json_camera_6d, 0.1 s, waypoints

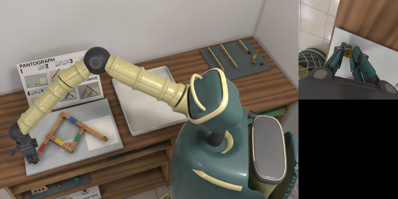R -580 288 1603, -1 63 78, -39 -72 57, 22. Base. Camera 1497, 1 -63 -78
{"arm": {"position": [-0.580, 0.288, 1.603], "rotation": [-0.920, 0.298, -0.255, -0.392, -0.719, 0.575], "gripper": 0.022}, "base": [0.000, 0.000, 0.000]}

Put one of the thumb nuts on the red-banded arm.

{"arm": {"position": [-0.581, 0.289, 1.605], "rotation": [-0.999, -0.049, 0.023, 0.053, -0.776, 0.628], "gripper": 0.014}, "base": [0.000, 0.000, 0.001]}
